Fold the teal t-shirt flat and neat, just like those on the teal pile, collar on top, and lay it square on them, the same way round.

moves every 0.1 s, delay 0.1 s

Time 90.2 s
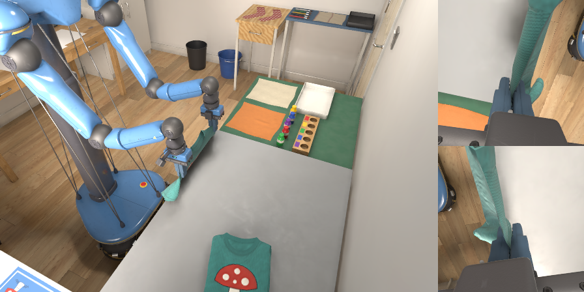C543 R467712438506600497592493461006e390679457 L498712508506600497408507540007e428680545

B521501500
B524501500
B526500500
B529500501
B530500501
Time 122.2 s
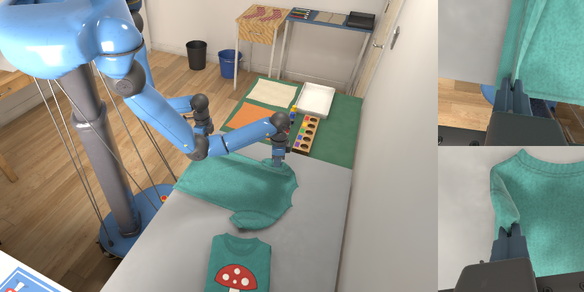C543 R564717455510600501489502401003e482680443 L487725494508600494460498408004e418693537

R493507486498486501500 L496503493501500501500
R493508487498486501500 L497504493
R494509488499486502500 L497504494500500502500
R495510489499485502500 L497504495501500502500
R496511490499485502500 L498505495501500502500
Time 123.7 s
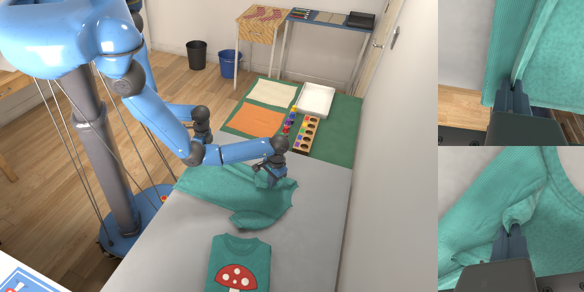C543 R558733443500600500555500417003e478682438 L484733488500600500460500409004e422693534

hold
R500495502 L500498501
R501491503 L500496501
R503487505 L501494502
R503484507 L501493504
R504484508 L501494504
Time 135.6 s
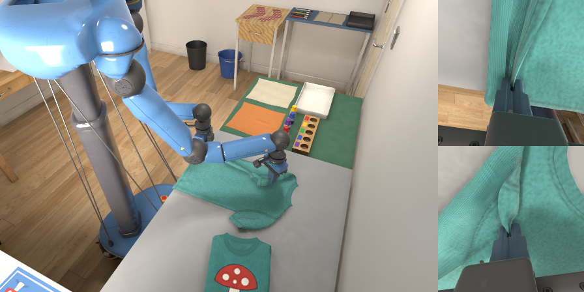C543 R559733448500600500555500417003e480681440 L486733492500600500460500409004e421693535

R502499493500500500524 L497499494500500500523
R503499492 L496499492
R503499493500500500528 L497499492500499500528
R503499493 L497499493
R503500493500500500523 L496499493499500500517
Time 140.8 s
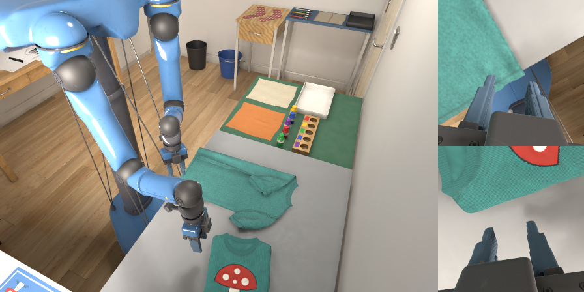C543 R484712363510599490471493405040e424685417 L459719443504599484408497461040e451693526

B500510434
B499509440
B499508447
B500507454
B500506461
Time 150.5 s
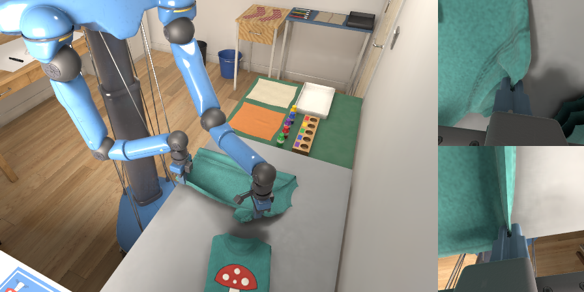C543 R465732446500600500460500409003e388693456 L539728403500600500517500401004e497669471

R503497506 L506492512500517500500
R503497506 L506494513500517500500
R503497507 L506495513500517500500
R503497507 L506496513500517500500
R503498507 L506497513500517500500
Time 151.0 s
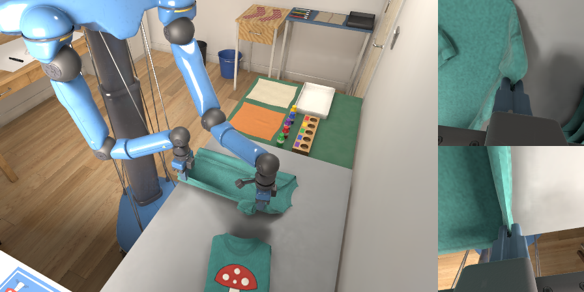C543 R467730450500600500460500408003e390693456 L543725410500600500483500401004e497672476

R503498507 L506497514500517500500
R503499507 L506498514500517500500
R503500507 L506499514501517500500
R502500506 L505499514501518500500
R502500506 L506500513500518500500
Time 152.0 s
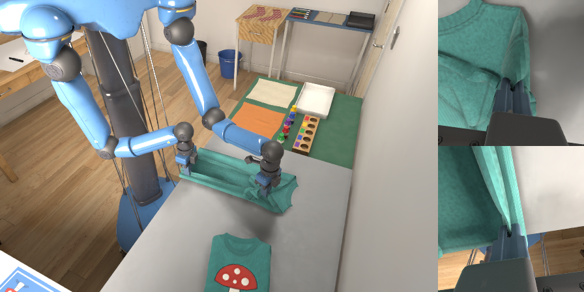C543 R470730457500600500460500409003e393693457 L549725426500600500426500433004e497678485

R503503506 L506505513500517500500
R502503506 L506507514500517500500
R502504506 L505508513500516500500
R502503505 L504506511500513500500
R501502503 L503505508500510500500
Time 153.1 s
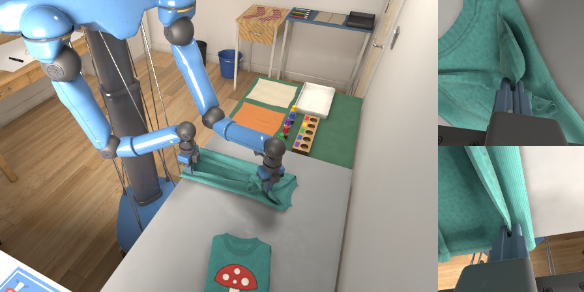C543 R471733460500600500460500409003e394693458 L552730434500600500406500465004e497681491

R502501506504500498500 L500502500
R502501506504500498500 L499503500
R502501505504500498500 L499503501
R502500503
L500500500500501500500
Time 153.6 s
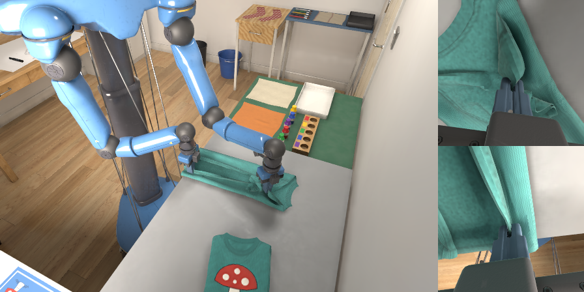C543 R472733463503600506460506409003e393693457 L552731435500600500406500465004e497681491

R500500501
L500500500
hold
hold
R500499500501500500512 L501500500500500500512
R501499503502500499500 L503500502
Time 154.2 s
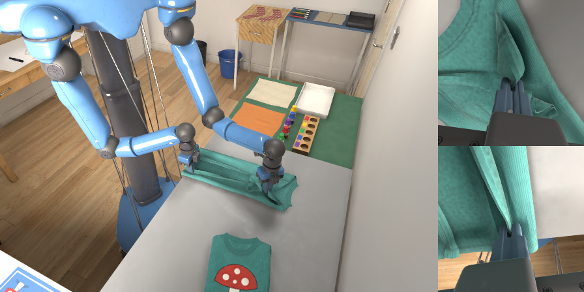C543 R473733463503600506460507409003e393693457 L552731435500600500406500465004e497681491

R503499506503500499524 L506499504500500500524
R503499508503500499500 L507499505
R504498508503500498518 L508499504500500499529
R504498508504500498500 L507499504
R503498508504500498505 L507498504500500500507
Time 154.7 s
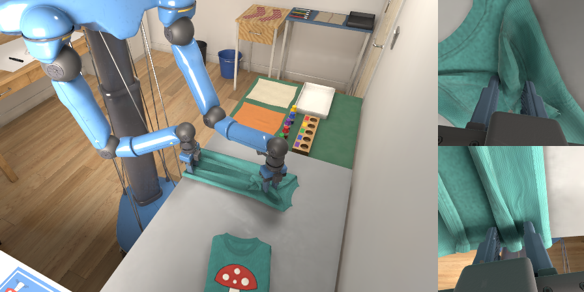C543 R474732466506599512460513409033e393693457 L556731437500600500406500465033e498681491

R503498508504500498500 L507498504
R503499508504500499500 L507498505
R503499508504500499500 L507499505
R504498507503500498500 L507498504
R503497507503500498500 L507498504
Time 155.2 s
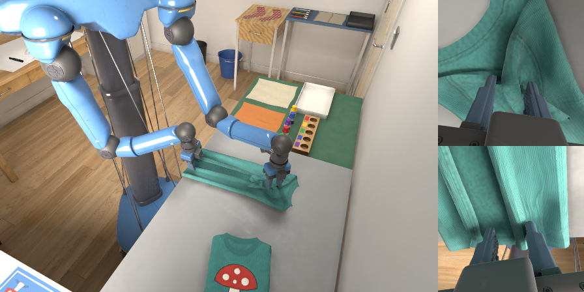C543 R476732471508598519460521411038e393693457 L560730439500600500406500465038e500680492

R503497507504500498503 L507498504500500500503
R503498507504500499500 L507497504
R503498507503500499500 L506497504
hold
L501499501
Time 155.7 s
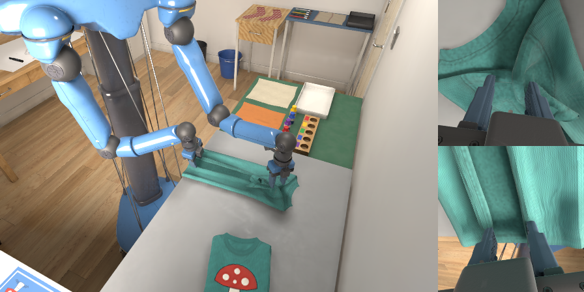C543 R478730475511596525461527412041e394693457 L563729441500600500406500465041e502679492

hold
hold
hold
hold
R499495496498500499500 L500494501499500499500
R498490490495500497500 L500487502498500498500
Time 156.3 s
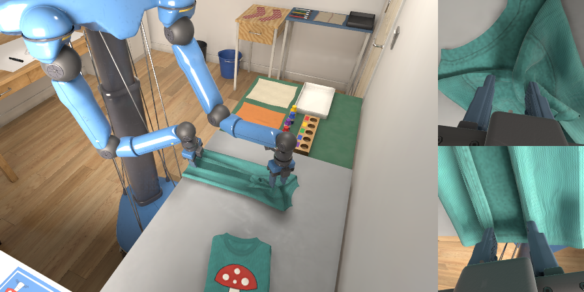C543 R478730474511596525461527412041e394693457 L563728441500600500406500465041e502679492

R496486483493501496500 L500479504498500497500
R495482479491501495500 L500473505497499496500
R495480477490501495500 L500471505496499495500
R495480477491501495500 L500473505496499495500
R496484482492501496500 L501478503497499497500
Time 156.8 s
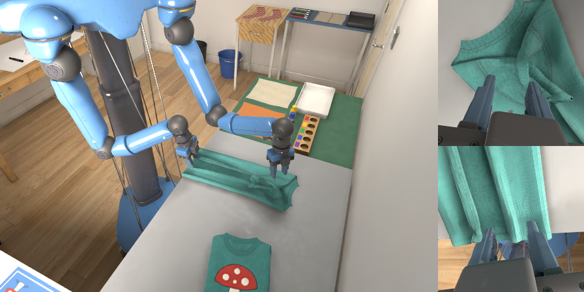C543 R476721464520597510462517409041e390693457 L564715444508599494407505464041e500681495

R498489488494501497500 L501484502498500498500
R499495494 L500492501
L500498501
R500500500 L500500500
hold
L499500500500499500500
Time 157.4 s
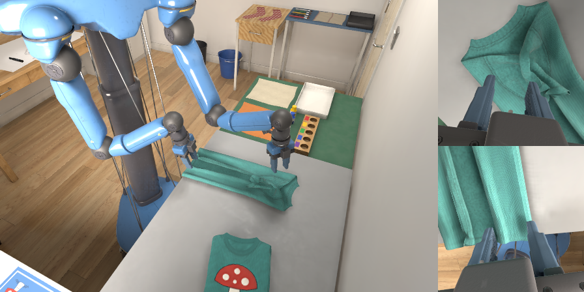C543 R475717459524597503461512409041e388693457 L564709445511599491407507464041e500682496

L496500499500496500500
L492500499500493501500
L488501498500489502500
L485503497500485502500
L485504497500484503500
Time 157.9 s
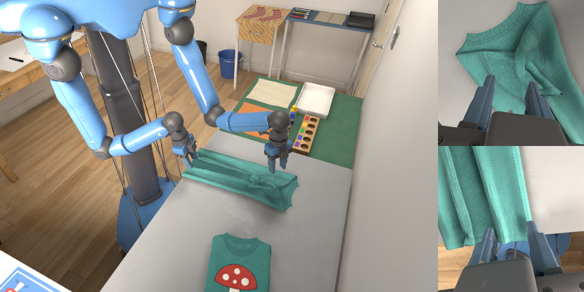C543 R475717459524597503461512409041e388693457 L561710444510599492412505454041e498682496

L486505497500484503497
L487507498500484503500
L488508498500484503500
L489509498500484503500
L491510498500484502500
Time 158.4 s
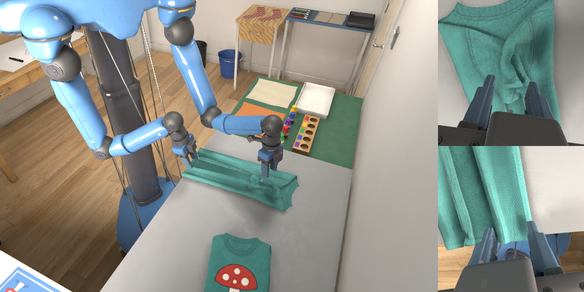C543 R475717459524597503461512409041e388693457 L553713442507600495430501429041e494684496

L493510499500484502500
L494510499500485503500
L495512499501489503500
L496515499502493502500
L497518499502495502500
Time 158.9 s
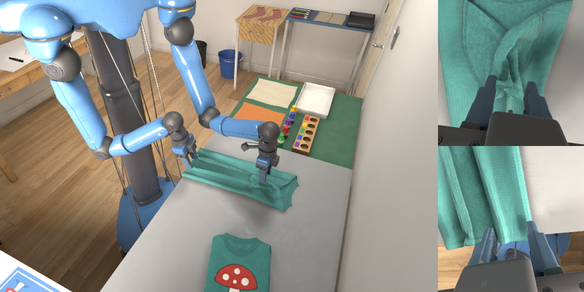C543 R475717459524597503461512409041e388693457 L549719441503600497453499412038e493685496

L497520500501496502500
L498517500501497501500
L499512501501498501500
L500505500
L500501500
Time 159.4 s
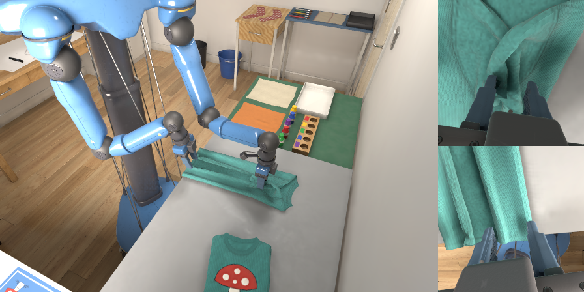C543 R475717459524597503461512409041e388693457 L548729441500600500459500409038e492685496

hold
hold
L500500500500500500462
hold
hold
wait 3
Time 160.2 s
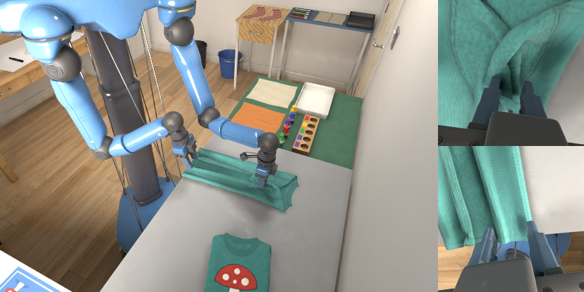C543 R475717459524597503461512409041e388693457 L548729441500600500460500409021e492685496

hold
hold
hold
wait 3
L501496502
L503493504
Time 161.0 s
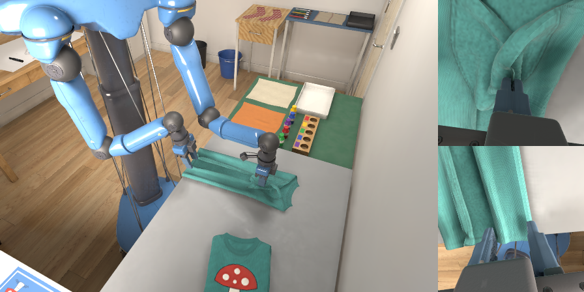C543 R475717459524597503461512409041e388693457 L548729441500600500460500409003e492685496

L504492507
L505491509
L506494511
L507498512
L508500513
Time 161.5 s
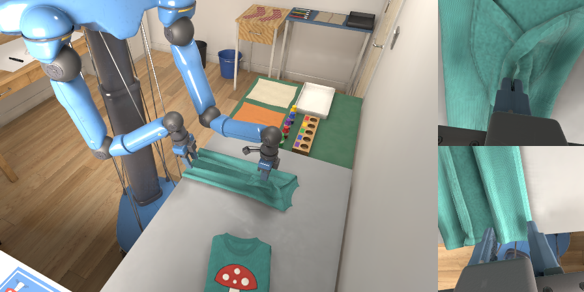C543 R475717459524597503461512409041e388693457 L551725446500600500460500409003e493685498

L508500514
L507500513
L506502512
L506505512
L506508511
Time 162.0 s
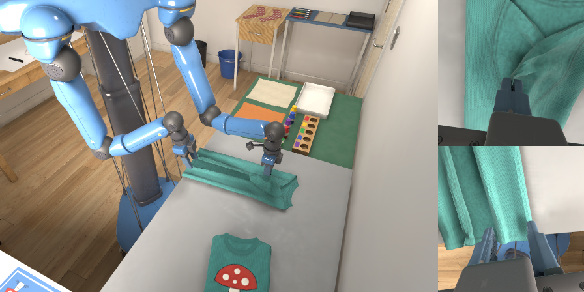C543 R475717459524597503461512409041e388693457 L555726453500600500459500409003e493686501

L505508508
L503506505
L501503503
hold
hold
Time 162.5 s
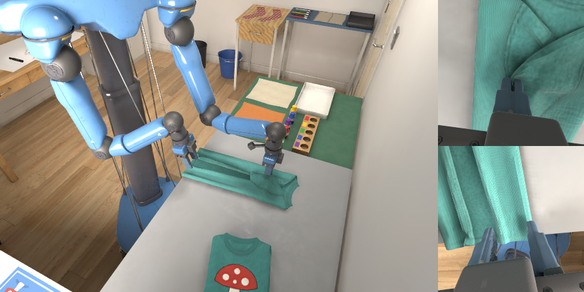C543 R475717459524597503461512409041e388693457 L556729457500600500459500409003e493686503

L500500498
L500501497
L499502495
L498502493
L497503493
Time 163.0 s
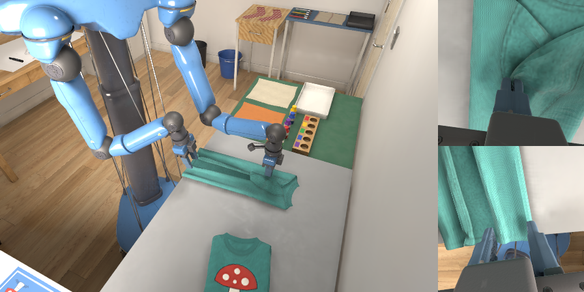C543 R475717459524597503461512409041e388693457 L556730455500600500460500409003e493686502

L497503493
L498502494
L499501496
hold
hold
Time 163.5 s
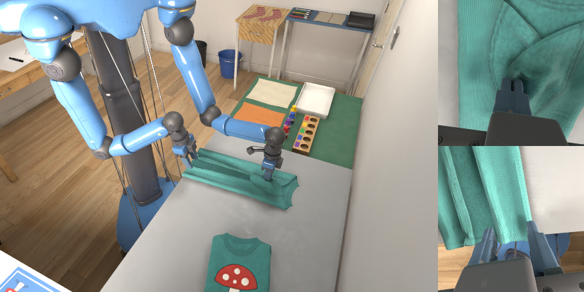C543 R475717459524597503461512409041e388693457 L555731452500600500460500409003e493686501

hold
L501499503500500500512
L502499506500500500526
L503498507
L503498507500500500528
L503498507
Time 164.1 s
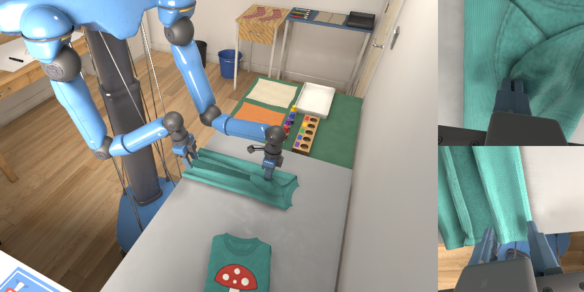C543 R475717459524597503461512409041e388693457 L556731454500600500460500409004e493686501

L503497507500500500515
L503497507
L503497507
L503497507
L503497506
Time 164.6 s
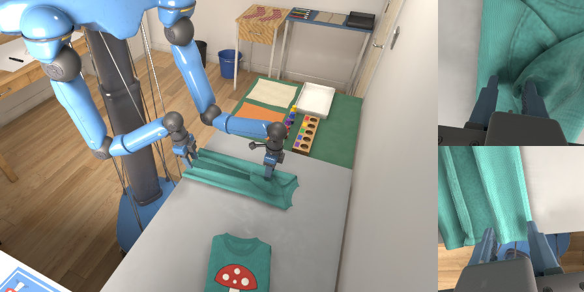C543 R475717459524597503461512409041e388693457 L558730458500600500460500408033e494686503

hold
L500499501500500500503
hold
hold
hold
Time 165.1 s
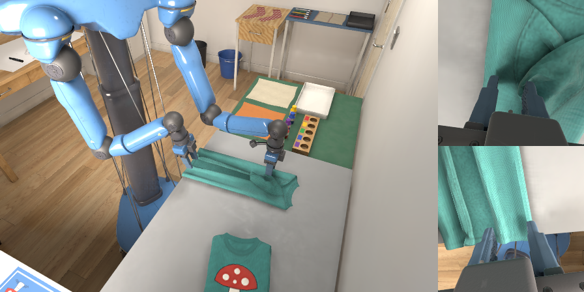C543 R475717459524597503461512409041e388693457 L558729459500600500460500409034e494686504

hold
hold
L502494500499501499500
L503488501499503497500
L504482503498505496500
L506477503497507495500
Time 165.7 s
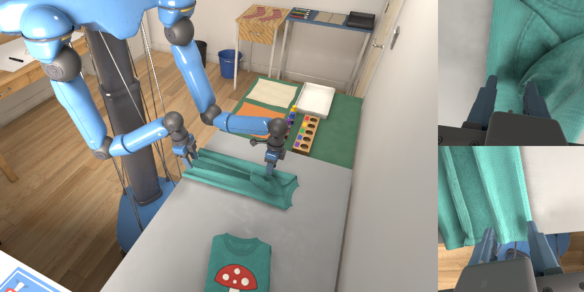C543 R475717459524597503461512409041e388693457 L559726460502600499458500409036e494686504

L507474503497508495500
L506475503498507495500
L505480502498506496500
L503486501498504497500
L502493501
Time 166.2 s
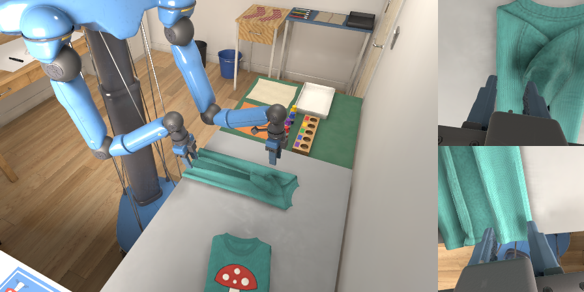C543 R475717459524597503461512409041e388693457 L562714461511599493446500416036e494686505

L501498500500501500500
L500500500
hold
hold
R499500499 L499500499 B500500501
R498500499500501500500 L499500497 B500500502
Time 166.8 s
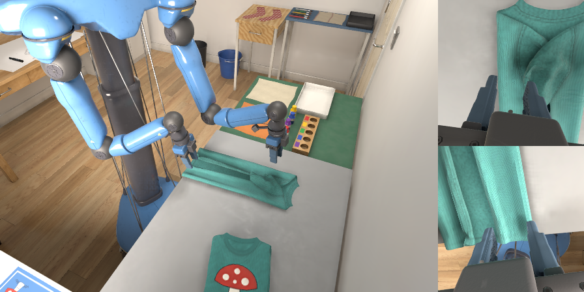C543 R475717459524597503461512409041e388693457 L563712461511599492444500417036e494686505

R498499499 L498500495500501500500 B500500504
R498499498500501500500 L498499494 B501500506
R497500497500502500500 L497499492500502500500 B501500508
R497500496 L497500490500502500500 B501499510
R496500495499502500500 L496500489500502500500 B501499511
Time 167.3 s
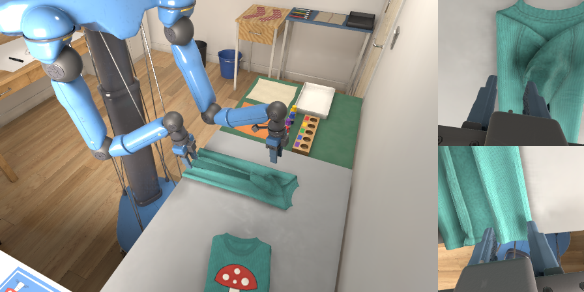C543 R475717459524597503461512409041e388693456 L563712461511599492444500417036e495686505

R495499495499503500500 L495499488500503500500 B501500512
R494500495500503500500 L494500486500503500500 B501500514
R494500495500503500500 L494500485500503500500 B501499516
R494500494500503500500 L494500484500503500500 B501499517
R494500493500504500500 L494499482500503500500 B501500518
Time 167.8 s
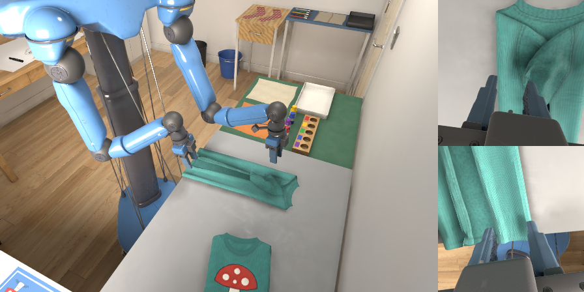C543 R475717459524597503461512409041e388694454 L563712461511599493444500417036e495685506

R493500493500504500500 L493499481500504500500 B502500519
R493500493500504500500 L493500480500504500500 B502499520
R493500492500504500500 L492500480499504500500 B502499521
R492499492500504500500 L492500479499505500500 B501499522
R491499492500505500500 L491500478500505500500 B501500522
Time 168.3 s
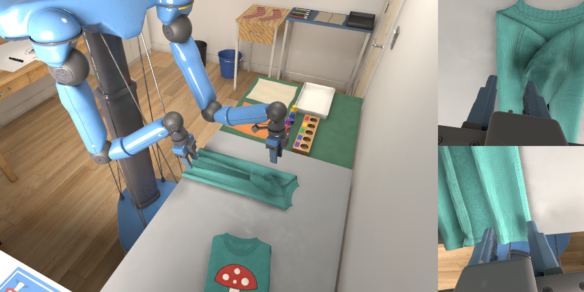C543 R475717459524597503461512409041e388694451 L563712461512599492445500417036e495684507

R491500492500505500500 L491499478500505500500 B502500522
R492500492500505500500 L492499478500505500500 B502499523
R492500492500505500500 L492500477500504500500 B502499524
R491500491500504500500 L491500476500504500500 B502499524
R491500491500504500500 L491499477500505500500 B502499523
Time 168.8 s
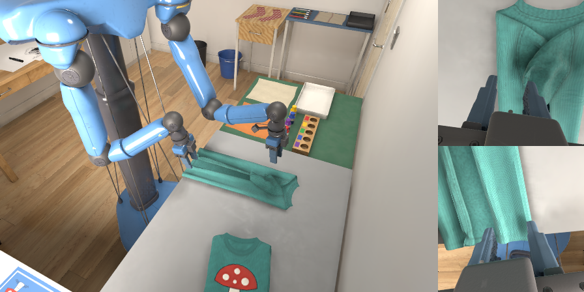C543 R475717459524597503461512409041e388694448 L563712461512599493445500417036e495683508

R491500492500505500500 L491500477499505500500 B502499523
R491499492500505500500 L491500477499505500500 B502500523
R492500492499505500500 L492500478500505500500 B502500523
R492500492499504500500 L492499479500504500500 B501499523
R492500492500504500500 L492499479500504500500 B501499522
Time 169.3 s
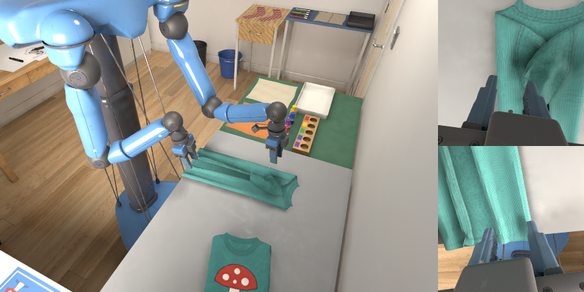C543 R475717459524597502461512409041e389693445 L563712461512599492444500417036e495681509

R492500492500504500500 L492499479500504500500 B502499521
R493500493500504500500 L492499480500504500500 B502499520
R493500493500504500500 L493500482500504500500 B502499519
R494500494500504500500 L494500483500504500500 B501500518
R494499495500503500500 L494500484499503500500 B501500516
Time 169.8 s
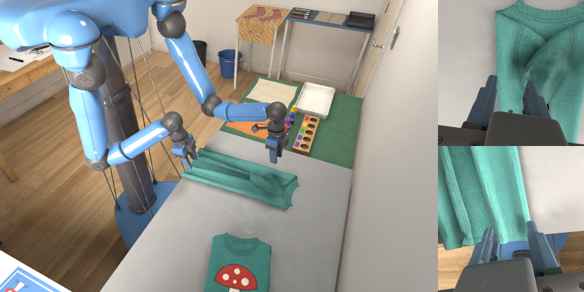C543 R474717459524597503461512409041e389692441 L563712461512599493444500417036e495679510

R494499495500503500500 L494500486499503500500 B501500515
R494500495500503500500 L495499487500503500500 B501500514
R496500495500503500500 L495499487500503500500 B501499513
R497500496 L496500489500502500500 B501499511
R496500496500502500500 L497500491500502500500 B501500509
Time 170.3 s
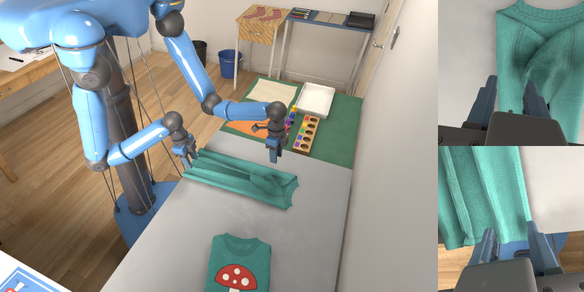C543 R475717459524597503461512409041e389692439 L563712461512599492444500417036e495678511

R497500497 L497500493 B501500507
R498500499 L498500495500501500500 B501500506
R498499499500501500500 L499500497 B500500505
L499499498
L499499499
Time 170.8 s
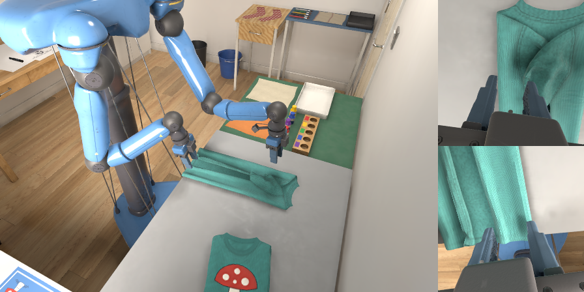C543 R475717459524597503461512409041e389691438 L563712461512599493445500417036e495677511

R500500500
hold
hold
R503503506500500502508
R506507512499500505526
R510511518499500508500
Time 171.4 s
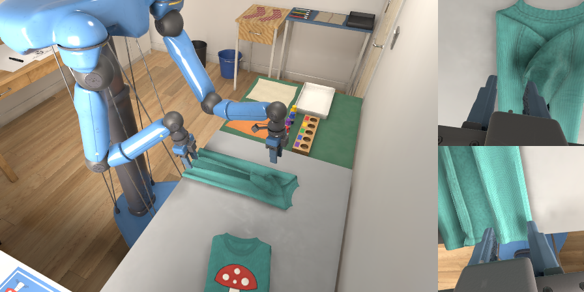C543 R475718460523597503461512409041e391692438 L563712461512599493445500417036e495677511

R513513523499500510540
R513514525499499510529
R513514524499499510524
R510511519500500508500
R507507514500500506500
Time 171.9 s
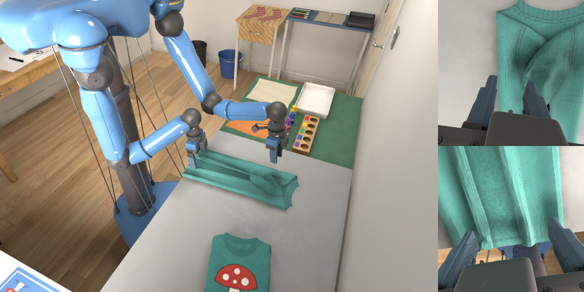C543 R482725472506600500460502408094e409694443 L563712461512599493445500417036e495677511

R503503507
R501501502
R500500500
hold
R500500500
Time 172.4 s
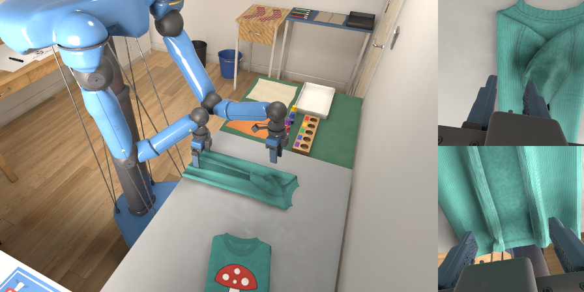C543 R484727476500600500460500408094e414693446 L563712461512599492445500417036e495677511

R499505499
R499511497
R499515497
R499516497
R499514498
